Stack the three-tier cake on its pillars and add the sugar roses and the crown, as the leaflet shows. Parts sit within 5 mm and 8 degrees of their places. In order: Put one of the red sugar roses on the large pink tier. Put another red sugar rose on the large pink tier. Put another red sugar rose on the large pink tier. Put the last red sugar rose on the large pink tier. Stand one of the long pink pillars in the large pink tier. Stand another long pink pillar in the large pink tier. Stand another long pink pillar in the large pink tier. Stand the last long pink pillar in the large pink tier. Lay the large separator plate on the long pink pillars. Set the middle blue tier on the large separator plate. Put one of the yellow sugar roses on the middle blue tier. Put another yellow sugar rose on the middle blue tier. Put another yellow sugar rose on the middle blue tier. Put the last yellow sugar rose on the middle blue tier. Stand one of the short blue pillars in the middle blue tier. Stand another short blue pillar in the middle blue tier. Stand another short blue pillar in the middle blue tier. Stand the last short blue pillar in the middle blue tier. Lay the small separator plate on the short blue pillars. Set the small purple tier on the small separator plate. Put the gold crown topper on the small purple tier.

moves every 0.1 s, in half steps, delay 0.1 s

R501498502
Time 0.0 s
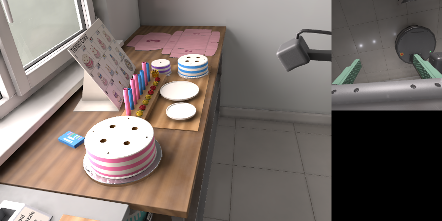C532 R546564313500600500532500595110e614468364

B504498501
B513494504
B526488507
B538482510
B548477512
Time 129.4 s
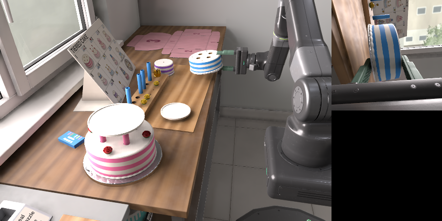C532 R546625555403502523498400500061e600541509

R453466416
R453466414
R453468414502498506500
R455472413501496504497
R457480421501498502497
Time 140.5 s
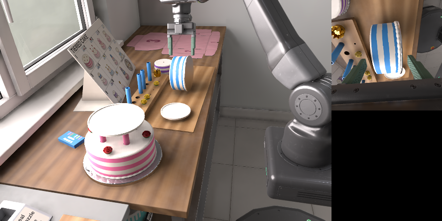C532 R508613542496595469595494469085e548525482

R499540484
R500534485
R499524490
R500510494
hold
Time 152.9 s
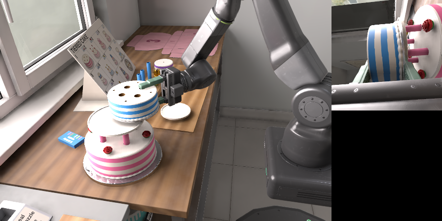C532 R472603440416500446500600500056e545512458

R501504498
R504500499
R502500499
hold
hold
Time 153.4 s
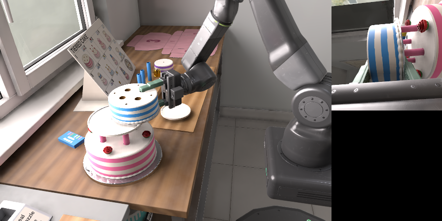C532 R472605440416500446500600500056e543513460

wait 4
R504494499
hold
hold
hold
R501498498500500500530
hold
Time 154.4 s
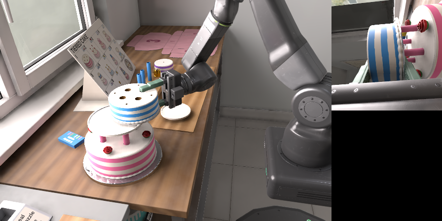C532 R472605440416500446500600500056e543513460

hold
hold
hold
hold
hold
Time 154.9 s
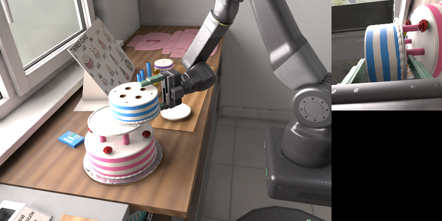C532 R472604440416500446500600500086e543513460

hold
hold
R519498509500500500524
R537498521
R551498531
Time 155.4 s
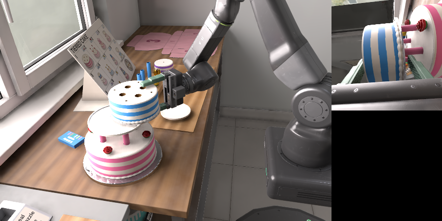C532 R475605442416500446500600500086e544513460

R555498532
R549498528506494498500
R539496520514486498500
R523490506522480498500
R509486495525476499500
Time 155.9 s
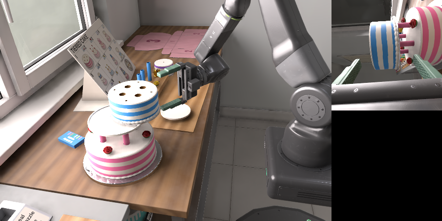C532 R487604449421506439501600509110e553510464

R501484489527474499500
R499486490527474499500
R497488490529474498500
R497490490528476496500
R497490490528476496500
